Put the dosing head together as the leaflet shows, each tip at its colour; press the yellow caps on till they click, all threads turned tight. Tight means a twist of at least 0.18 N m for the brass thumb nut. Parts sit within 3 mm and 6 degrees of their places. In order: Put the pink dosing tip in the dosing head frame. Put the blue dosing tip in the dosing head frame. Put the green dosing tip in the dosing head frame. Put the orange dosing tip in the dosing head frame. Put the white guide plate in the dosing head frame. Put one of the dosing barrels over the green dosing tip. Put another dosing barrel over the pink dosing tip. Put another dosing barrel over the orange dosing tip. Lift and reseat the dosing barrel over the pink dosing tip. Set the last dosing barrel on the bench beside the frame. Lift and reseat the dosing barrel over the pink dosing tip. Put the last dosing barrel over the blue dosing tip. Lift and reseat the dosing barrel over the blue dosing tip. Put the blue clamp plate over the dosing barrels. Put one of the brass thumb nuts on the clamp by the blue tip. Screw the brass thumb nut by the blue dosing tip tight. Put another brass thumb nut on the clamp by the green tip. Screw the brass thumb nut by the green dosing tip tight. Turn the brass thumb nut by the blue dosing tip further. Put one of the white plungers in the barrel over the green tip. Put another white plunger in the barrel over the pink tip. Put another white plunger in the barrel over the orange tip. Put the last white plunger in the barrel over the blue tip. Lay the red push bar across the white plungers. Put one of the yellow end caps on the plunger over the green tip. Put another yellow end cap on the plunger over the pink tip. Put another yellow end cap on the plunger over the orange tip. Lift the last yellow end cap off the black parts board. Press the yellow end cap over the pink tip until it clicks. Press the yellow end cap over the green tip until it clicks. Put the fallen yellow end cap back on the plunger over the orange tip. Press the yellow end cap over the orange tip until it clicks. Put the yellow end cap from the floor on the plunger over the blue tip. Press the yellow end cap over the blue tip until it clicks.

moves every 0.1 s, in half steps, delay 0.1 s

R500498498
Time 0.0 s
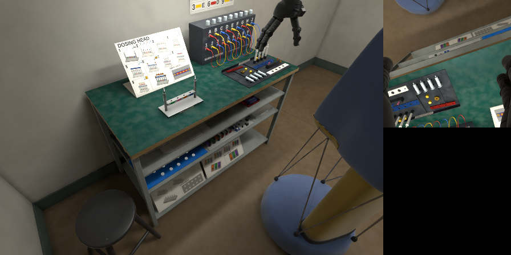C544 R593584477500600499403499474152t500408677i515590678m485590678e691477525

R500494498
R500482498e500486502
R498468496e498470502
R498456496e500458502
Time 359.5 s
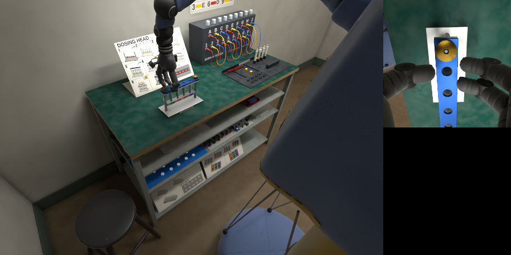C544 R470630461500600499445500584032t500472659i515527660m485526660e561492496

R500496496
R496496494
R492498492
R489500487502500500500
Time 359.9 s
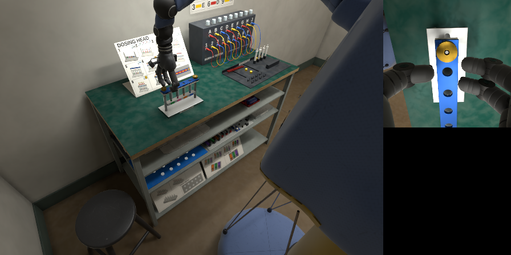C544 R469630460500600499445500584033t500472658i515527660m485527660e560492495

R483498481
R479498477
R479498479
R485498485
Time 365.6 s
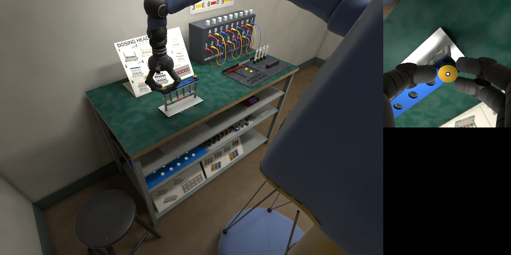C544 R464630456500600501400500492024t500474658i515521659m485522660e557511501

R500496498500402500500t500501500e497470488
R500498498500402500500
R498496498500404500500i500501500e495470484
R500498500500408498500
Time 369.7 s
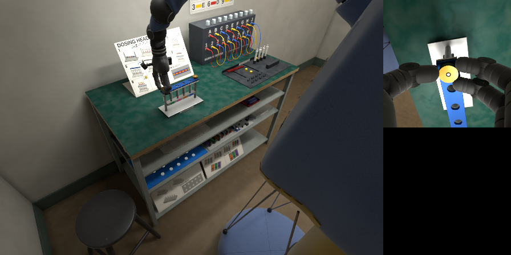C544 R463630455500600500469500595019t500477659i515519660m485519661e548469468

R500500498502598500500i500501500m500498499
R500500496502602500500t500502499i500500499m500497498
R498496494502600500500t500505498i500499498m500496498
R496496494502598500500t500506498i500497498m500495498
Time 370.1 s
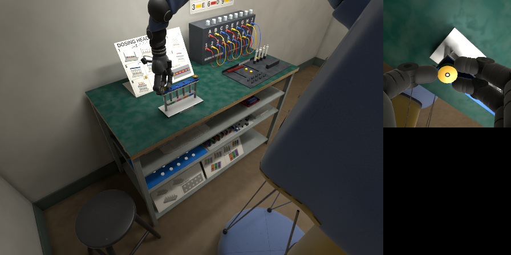C544 R463630455500600500543500590018t500478658i515518660m485518660e552481482

R498498498500598500500
R498500498500598500500i500496499m500494498
R498498498502598500500e503536524
R498498498502598500500m500495498
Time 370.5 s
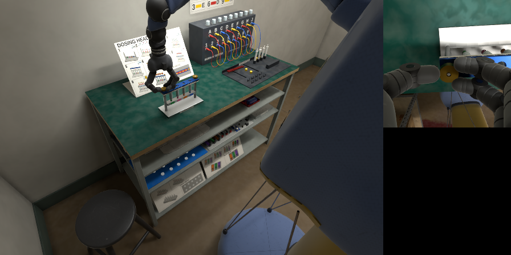C544 R463630456500600500593500536016t500479658i515517660m485517660e554490489

R498498498502598500500
R500500498500598500500i500496498
R500498498500598500500e503538520
R500498498502598500500
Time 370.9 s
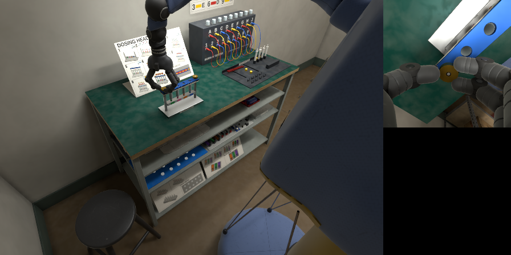C544 R463630456500600500592500462016t500479658i515517660m485517660e555498495

R500498498502594500500e497530512
R500498498500588500500e498520508
R500498498500586500500
R500498498500590500500e499532512
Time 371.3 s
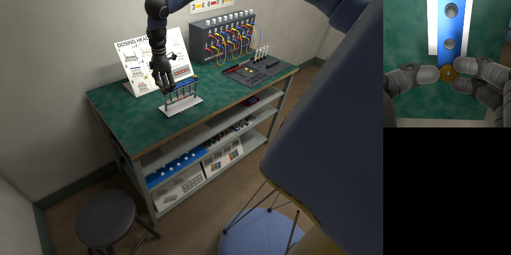C544 R463630456500600500545500411016t500479658i515517660m485516660e556503498

R500498496500594500500
R500498496502596500500
R500500496500594500500e499534512
R500498496500594500500
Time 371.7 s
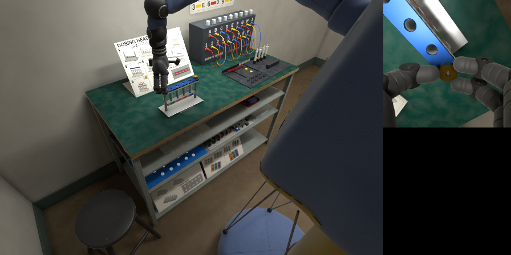C544 R463630456500600500475500403015t500478658i515517660m485516660e557510501

R500498496500594500500
R500498496500594500500
R500498494500594498500e498528506
R500498494502594498500
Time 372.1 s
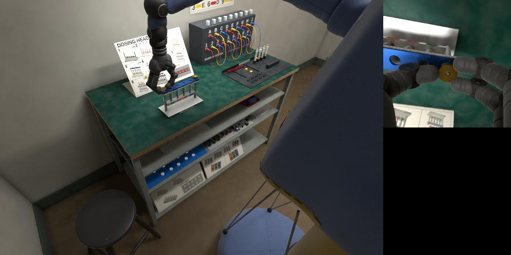C544 R464630456500600499417500444016t500478658i515517659m485516660e557517503

R500498494502594500500
R500498494500594500500e502530508
R500498496500590500500
R498498494502586500500e496500498
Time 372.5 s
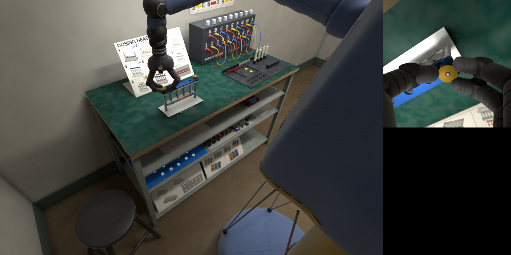C544 R464630456500600500401500512016t500478658i515516659m485516660e557523505

R498498494502560500500e494480492
R498498494500524500500
R500498496500504500500
hold
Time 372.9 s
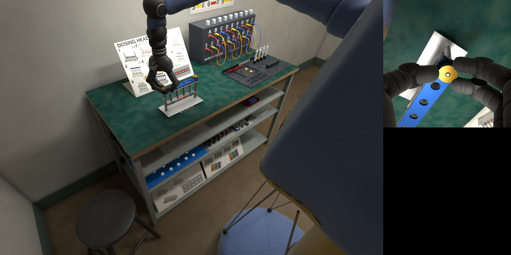C544 R464630456500600500408500539016t500478658i515516659m485516660e557520504

Ri500498499
Rt500502499i500499499m500499499e496494496
R498498496500496500500t500499500i500501500m500501500e498480494
R498498496500470500500t500498500i500502500m500502500e495460486
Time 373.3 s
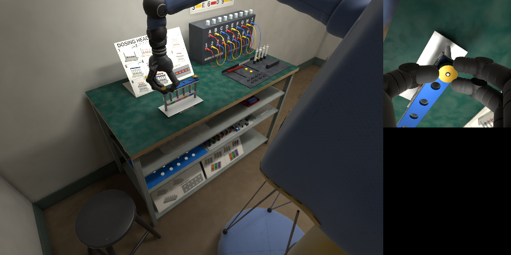C544 R464630456500600500407500538017t500477658i515517659m485517660e557517503

R500498496500436500500t500497500i500503500m500503500e497458486
R500498496500418500500t500496500i500504500m500504500
R500498500500410500500t500497500e499474490
R502498500500406500500t500499500i500503500m500503500
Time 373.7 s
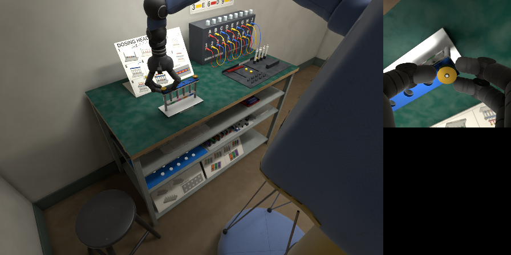C544 R463630456500600500402500481025t500473658i515521659m485520660e556509500

R502496500500404500500t500501500i500502500m500503500e497470486
R498496498500404500500
R498498498500408500500i500501500
R500498498500414500500t500501500
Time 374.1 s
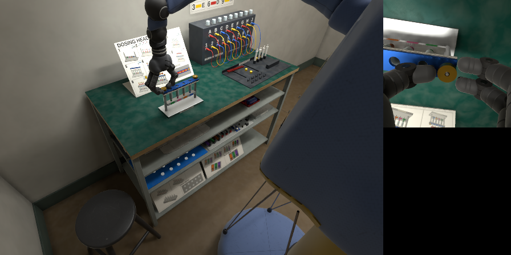C544 R464630456500600500439500421026t500474658i515523660m485523660e556502497

R500498498498412500500
R500498500500408498500
R498496498500404500500
R498496496500402500500e491470479
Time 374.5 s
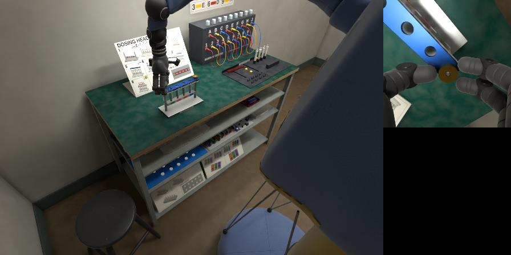C544 R463630456500600500506500400026t500475658i515523660m485523660e555497494

R498496498500404500500
R498498496500402500500e489470475
R500498496500402500500
R500496496500402500500e490466471
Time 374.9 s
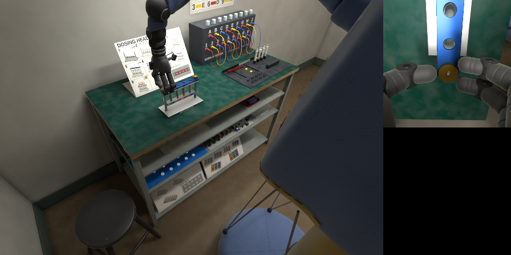C544 R463630456500600500573500431026t500475658i515523660m485523660e553489488

R500498496498402500500
R500498496498402500500e488468467
R500498498500402500500
R500496496500400500500
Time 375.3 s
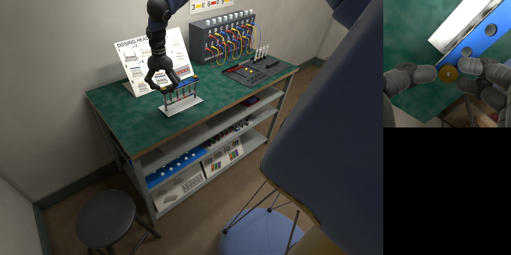C544 R463630456500600500600500500026t500475658i515523660m485523660e551480481

R500496496500398500500
R500498496500396500500e486468459
R500498496498396500500
R500496496498398500500e486470457
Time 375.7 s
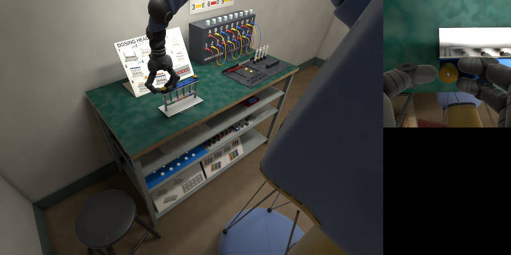C544 R463630455501600500570500571026t500475658i515523660m485523660e549473472

R502498496500396500500
R502498496500398500500
R502498498498398500500
R502496500498402500500e484478455
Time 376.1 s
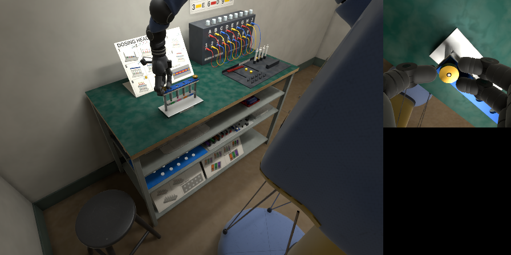C544 R463630455500600500498500600026t500475658i515523660m485523660e546466462

R502496498500406500500
R500496496500440500500e491496481
R500498498500478500500
hold
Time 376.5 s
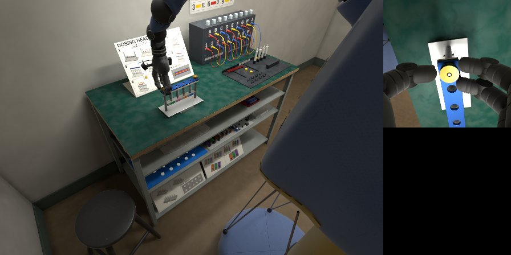C544 R464630455500600500453500588026t500475658i515523660m485523660e544463456

R500498500500500500500
hold
Rt500503500i500498500m500498500
Rt500505500i500496500m500495500
R500498496500502500500e503512520
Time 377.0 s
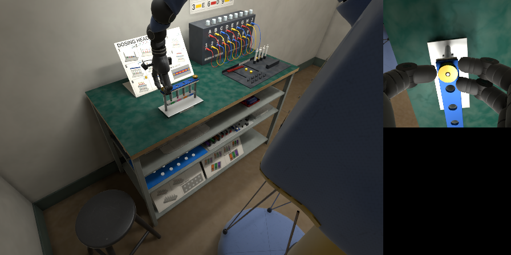C544 R464630455500600500453500588023t500476658i515522660m485523660e544463456

Rt500499500i500496500m500495500e504518528
R498498498500506500500i500496500m500495500e505518526
R498498496500536500500t500500499i500501500m500500499e508528544
R498498494502570500500t500503499i500500499m500499499e523562593
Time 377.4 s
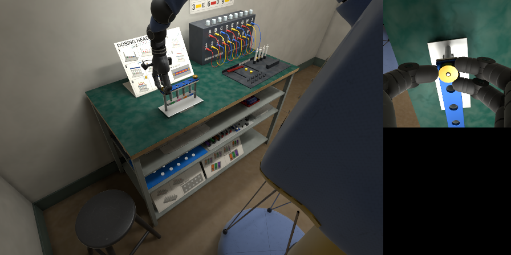C544 R463630455500600500459500591019t500476658i515518660m485518660e546466463

R498500496502590500500t500504498i500499499m500498498e531596624
R500500498500596500500t500504499e523586595
R500498498502598500500i500498499m500496498
R498496496502600500500m500497499
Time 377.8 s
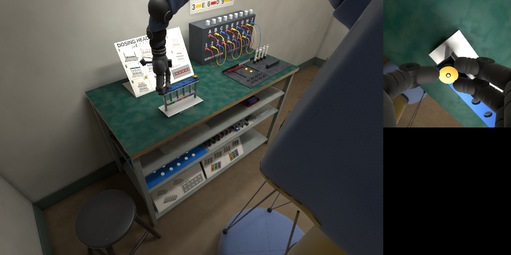C544 R463630455500600499526501597017t500479658i515518659m485518659e552482483

R498498496502600500500t500504498i500497499m500497499
R498498498500596498500m500496499
R500498498500598500500
R500498496502598500500t500504499e503536522
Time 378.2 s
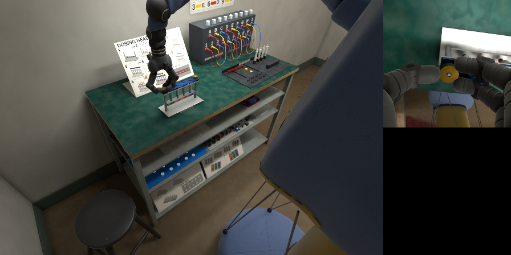C544 R463630456500600499585500552016t500480657i515518659m485519660e554491490

R500498498502598500500
R500498496502598500500
R500498496500596500500
R500498498500590500500e499536516
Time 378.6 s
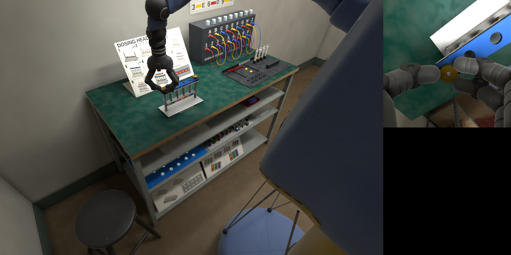C544 R463630456500600500598500480016t500479658i515518659m485518660e555499496

R500500498500586498500e498522508
R500498496502588500500e496516504
R500498496502594500500
R500498496500596500500
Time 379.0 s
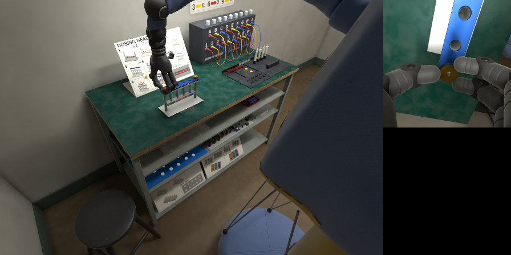C544 R463630456500600500563500422016t500479658i515518659m485518660e556504498

R500500496500598500500e501536514
R500500496502598500500
R500498496502596500500
R500498496500596500500e499532510
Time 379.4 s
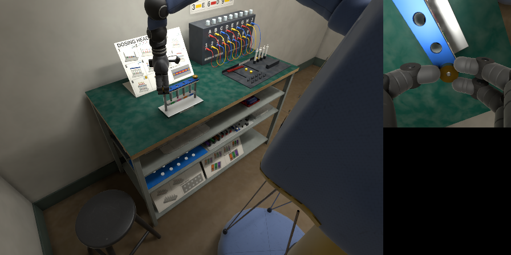C544 R464630456500600500493500400016t500479658i515518659m485518660e557511501

R498498494500594500500
R498498494500592500500
R498498494500592500500
R498500496502592500500e496526504
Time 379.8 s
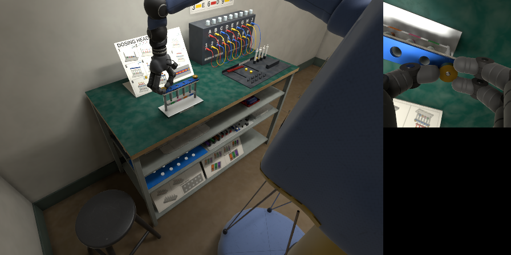C544 R464630456500600500429499430016t500479658i515517659m485518660e558518504

R500500496502596500500
R498498494500596500500
R498498496500592500500e496512500
R498498496500586500500e496486494
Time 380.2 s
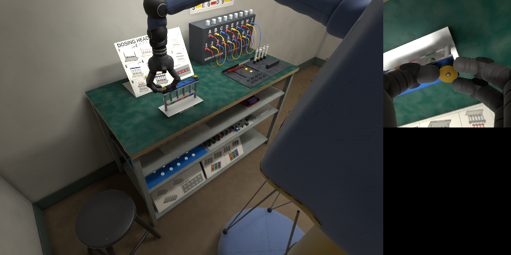C544 R464630456500600500400500495016t500479658i515517659m485518660e557522504

R498498494500572500500
R498498496500540500500
hold
hold
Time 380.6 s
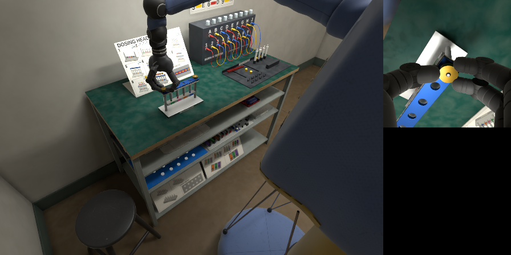C544 R464630456500600500407500537016t500479658i515517659m485518660e557521504

Rm500498500e498486496
R498498496500490500500t500502499i500499500m500499500e497468490
R498498498500460500500t500499500i500501500m500501500e495458486
R500500498500428500500t500498500i500502500m500502500
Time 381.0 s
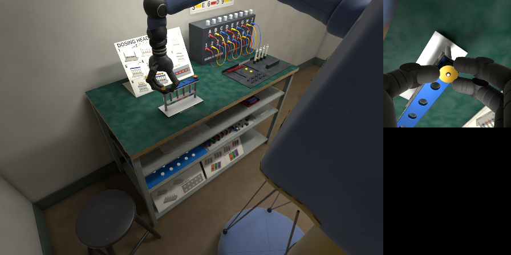C544 R464630456500600500405500531016t500479658i515517659m485518660e557515502

R500498498500412500500t500497500i500504500m500503500e497468488
R500500498500408500500t500497500i500504500m500504500
R500496500500406500500
R500498500500404500500e497472488
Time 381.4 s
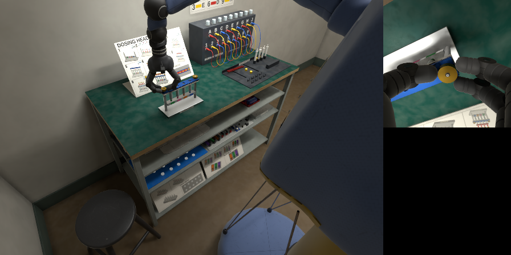C544 R464631456500600500406500465024t500475659i515521659m485522660e556509500

R500496500500404500500i500501500
R500496498500410500500i500501501m500501500e495474486
R498498498500416500500t500501500i500501501
R498498498500412500500t500501500i500501501e494490492
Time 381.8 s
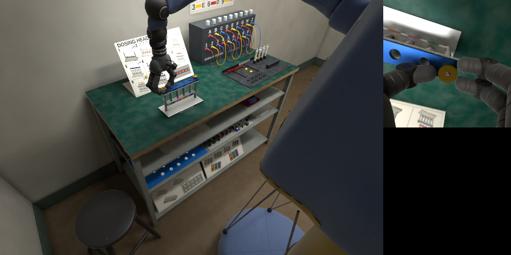C544 R464630456500600500452500412026t500474659i515522660m485523660e556502497

R498498498500406498500i500501500
R498498498500404500500
R498496496498404500500e493468480
R500496496498402500500
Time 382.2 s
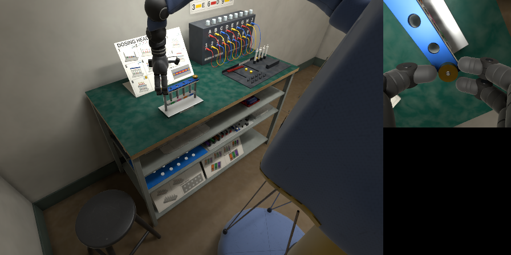C544 R463631456500600500522500402026t500475659i515523660m485523660e555496493

R498496496500402500500
R500498496500402500500e490466471
R500498498500402500500
R500498496500402500500
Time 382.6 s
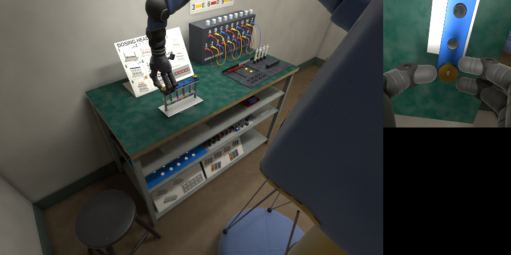C544 R463630456500600500583500444026t500475659i515523660m485523660e553488487

R500498496500402500500e490468469
R500496496500400500500
R500496496498398500500
R500498496498400500500e488468465
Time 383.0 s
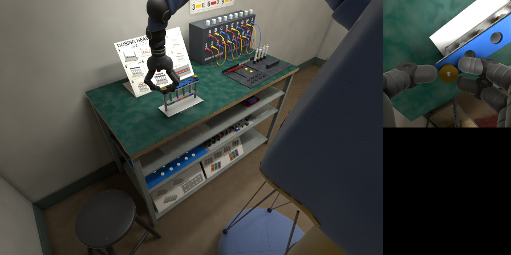C544 R463630455501600500598499517026t500475659i515523660m485523660e551480480

R502498498500398500500
R500496496500396500500
R502498496500398500500
R502498498498398500500e486472457
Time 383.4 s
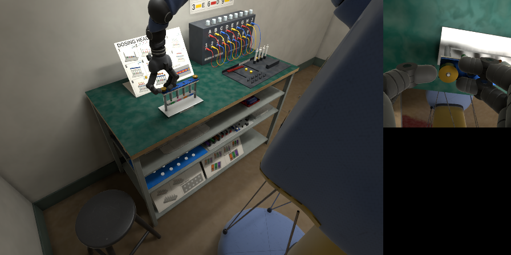C544 R463630455501600500557499582026t500475659i515523660m485523660e548472471

R502496498498398500500
R502496496500398500500
R502498498500396500500
R500498498498412500500e484484459
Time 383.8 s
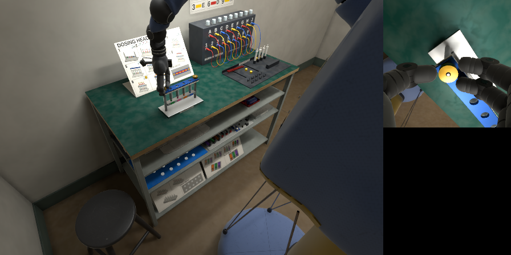C544 R464630455500600500481500598026t500475659i515523660m485523660e545465460

R500496498500456500500
R500498498500488500500
R500498498
hold
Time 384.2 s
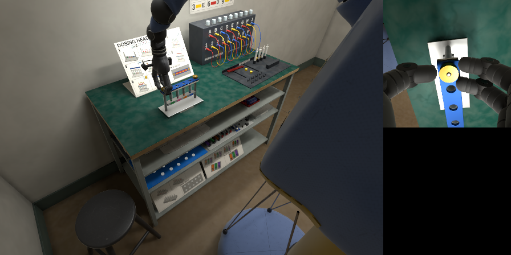C544 R464630455500600500452500588026t500475659i515523660m485523660e544463456

hold
R500498496500502500500t500503500i500498500m500497500e499510514
R500498496500504500500t500505500i500495500m500495500e503514522
Rm500495500e501512516
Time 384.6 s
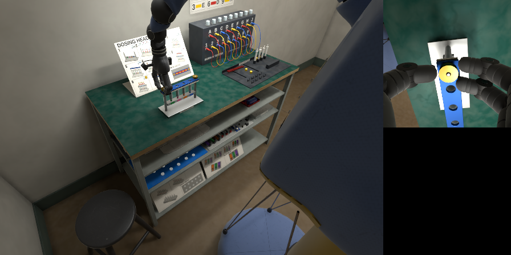C544 R464630455500600500453500589023t500477659i515523660m485522660e545464458

R500498498502510500500t500501500i500495500m500494500
R498498498502544500500t500498500i500495500m500498500
R498498496500580500500t500500499i500499499m500499499
R498498496500596500500t500503498m500498498
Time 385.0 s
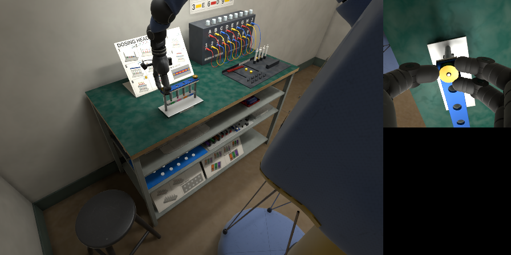C544 R463630455500600500477500597018t500477659i515517660m485519661e547467464

R500498498502600500500t500505498i500498498m500496497
R500498496502604500500e508536544
R498498496502604500500t500505498i500496499m500495498
R498498498502602500500m500496499
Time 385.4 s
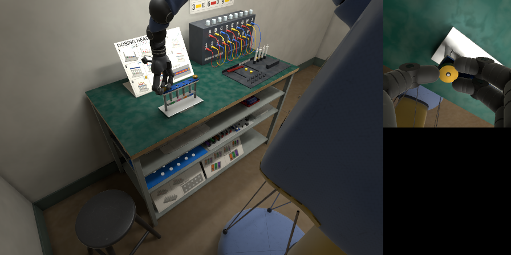C544 R463630455500600500552500585016t500479658i515518659m485518660e549474474

R498498498500602500500
R498498498500604500500e506542538
R500498498502602500500
R500498498502600500500
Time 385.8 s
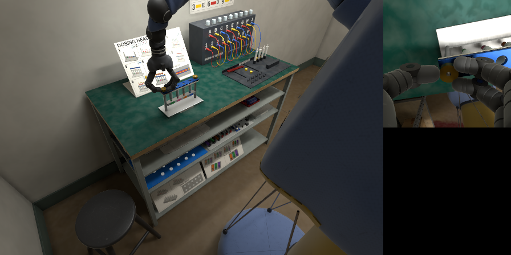C544 R463630456500600500597500522016t500479658i515518660m485517660e552483483

R500498498502598500500e504542530
R500498498502598500500
R500498498500598500500e505540526
R500498498500596500500
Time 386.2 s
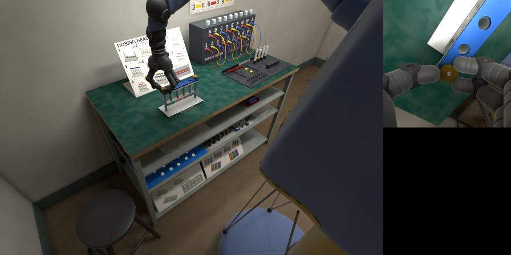C544 R463630456500600500586500449016t500479658i515518660m485517660e554491490

R500498496502598500500
R500498496502598500500e503542524
R500498496500598500500
R500498496500600500500e503538520
